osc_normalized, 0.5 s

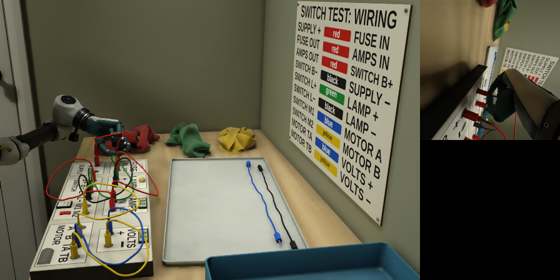R 331 -485 67, -51 -68 -53, 79 -61 1, 0, tips 17 38 106, 19 53 109, 6 45 63, -10 43 56, -22 42 51. Base. Camera -646 -1198 503, 87 38 -31, 40 -92 0

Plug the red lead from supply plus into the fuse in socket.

[0.073, 0.076, 0.106, -0.016, -0.017, 0.000, 0.75, -0.012, -0.150, 0.053, -0.029, 0.166, 0.056, 0.000, -0.003, 0.046, 0.000, -0.014, 0.052, 0.006, -0.015, 0.046, 0.000, 0.000, 0.000]
